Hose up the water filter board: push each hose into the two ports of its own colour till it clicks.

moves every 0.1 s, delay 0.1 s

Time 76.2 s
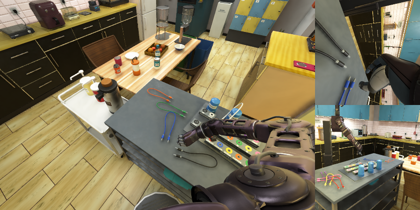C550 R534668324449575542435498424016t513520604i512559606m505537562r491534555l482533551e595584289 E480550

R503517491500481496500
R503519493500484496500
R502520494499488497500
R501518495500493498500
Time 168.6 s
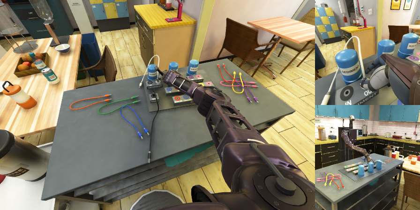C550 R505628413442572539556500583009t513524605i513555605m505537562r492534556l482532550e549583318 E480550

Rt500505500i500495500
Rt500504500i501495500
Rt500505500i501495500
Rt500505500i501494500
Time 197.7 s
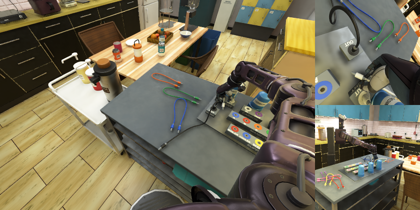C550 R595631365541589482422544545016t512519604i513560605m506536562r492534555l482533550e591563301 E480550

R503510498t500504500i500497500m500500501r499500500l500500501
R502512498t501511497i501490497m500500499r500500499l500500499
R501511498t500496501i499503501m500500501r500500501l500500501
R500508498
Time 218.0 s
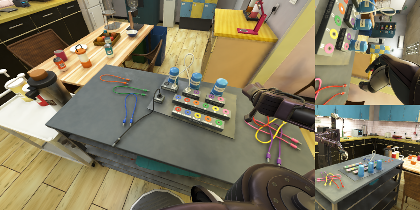C550 R604603346568567530465493594016t513520604i513560605m505536562r492534556l482533550e614552256 E480550

R441513525497492513500
R429515524496491516500
R417516522495489518500
R406516516493488520500
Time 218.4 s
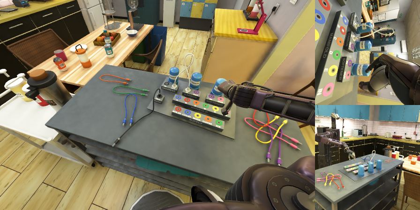C550 R579609356551579534457490590016t513520604i513560605m505536562r492534556l482533550e611554270 E480550

R398515508490488520500
R391514499488487521500
R389512488486487521500
R389509476484487520500
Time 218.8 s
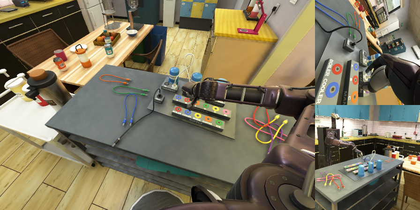C550 R535616358519595527444488582016t513520604i513560605m505536562r492534556l482533550e599559293 E480550

R393505466483487518500
R399502457482487517500
R409498451482488515500e449513529
R420495448483489512500
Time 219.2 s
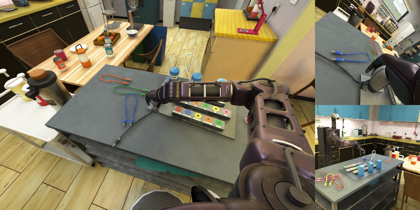C550 R490618343491600502433492574016t513520604i513560605m505536562r492534556l482533550e579567311 E480550

R433493449484490510500
R446493452485492508500
R457493458488493506500
R469493468491494505500
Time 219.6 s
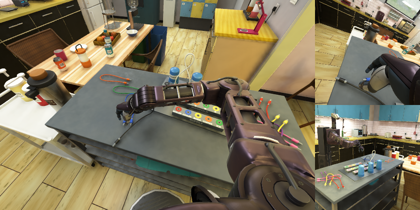C550 R463615322479595478424498565016t513520604i513560605m505536562r492534556l482533550e559572319 E480550

R481495478494496503500
R490497488
R497499496499500501500e498497501
Re500498500
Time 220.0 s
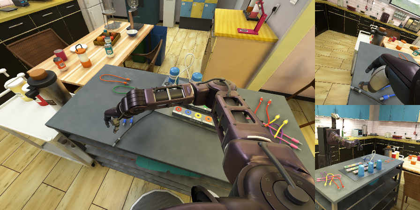C550 R455614314477593470421500562016t513520604i513560605m505536562r492534556l482533550e552574321 E480550

R500500499500500500500
R499500499
R499505499
R499515499
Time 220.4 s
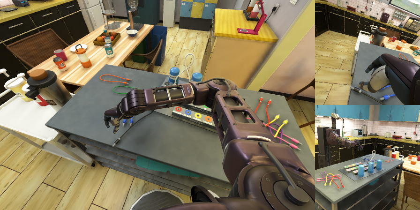C550 R455614314476592470421500562016t513520604i513560605m505536562r492534556l482533550e551574321 E480550

R500526498
R500534499
R499536499
R499531499
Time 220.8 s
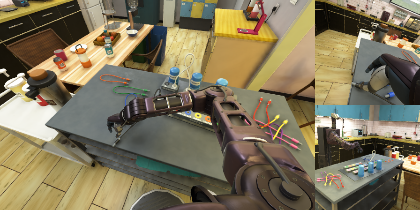C550 R455626314477592470421500561016t513520604i513560605m505536562r492534556l482533550e552580319 E480550

R500524499
R500517499
R499510499e499502499
hold
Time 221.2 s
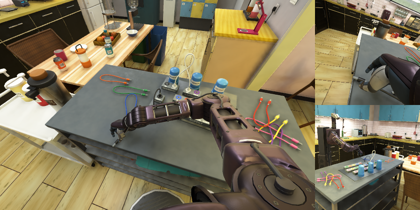C550 R455635314476592470421500562016t513520604i513560605m505536562r492534556l482533550e551586316 E480550

hold
hold
R500503500499500501500t500503500i500497500
R500508501498500501500t500510498i501490498m500500499r500500498l500500499
R500512501498500502500t500505499i500495499m500500501r500500499l500500501
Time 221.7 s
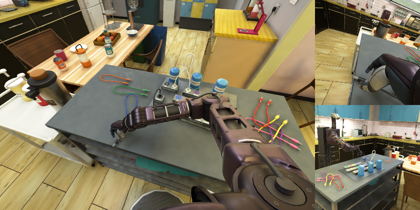C550 R455637314476592469421500562015t513520604i513559605m505536562r492534556l482533550e551586317 E480550

R499514500498499502500t500499500i500501500
R500513500m500500501r500500501l500500501
R499510499499500500500
hold
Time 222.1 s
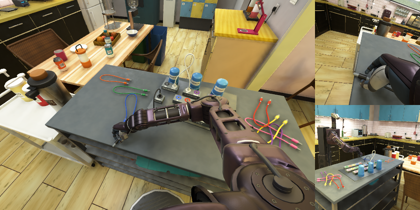C550 R455642314474591467421500561012t513522604i513557605m505536563r492534555l482533550e551589315 E480550

hold
R500500499
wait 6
R500501499t500505500i500496500
hold
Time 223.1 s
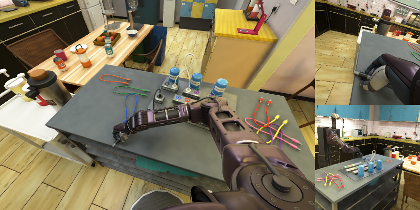C550 R455643314474590466421500561013t513522604i513557605m505536563r492534556l482533550e551589315 E480550

Ri500496500
Rt500504500i500496500
R499497499t499504500i500496500
R499492499i500495500
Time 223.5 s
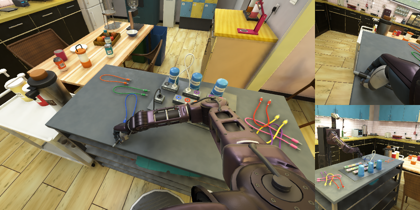C550 R455644314474591466421500561005t513527604i513553605m505536563r492534556l482533550e551589315 E480550

R499486499t499500500i500499500
R499484499t501507498i501492498m500500499r500500499l500500499
R500489499t502515495i502486495m500500497r500500497l500500498
Rt503519492i504482492l501500498
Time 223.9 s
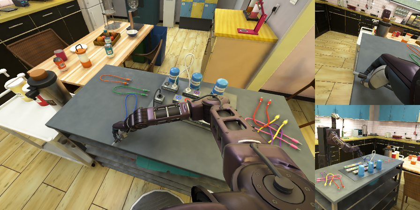C550 R455638314474591466421500561003t512528604i513551606m505536562r492534555l482533550e552587316 E480550

Rm500500497l501500498
Rt502519493i502481492m500500497r500500498l501501498
Ri498481492r500500498
Rt505517494m500500497r500500498l500500498
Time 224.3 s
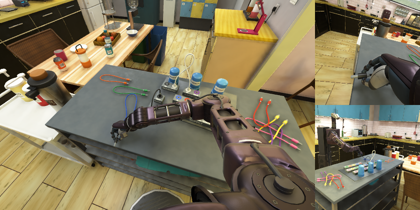C550 R455638314474590466421500561000t509532603i524547605m505537558r492534552l483534547e552587316 E480550

Rt509517493i493483491r500500498l500500498
Rt512517494i497481491m500500497r500500498
hold
Rt510519493i501482492m500500498r500501498l500500498
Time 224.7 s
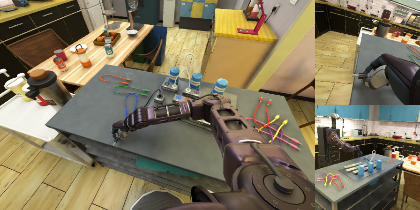C550 R455638314474590466421500561001t512529604i515549605m505537555r492533550l482534545e552587316 E480550

Rt506520492i502483493m500501498
hold
Rt500519492i503484493r500501499l500501499
Ri502482492
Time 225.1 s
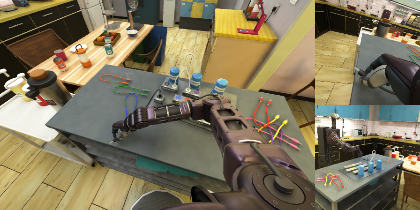C550 R455638314474590466421500561001t518530604i515549605m505537553r492534548l482534544e552587316 E480550

hold
Rt500517493r500501499l500501500
hold
Rt500524489i505476488
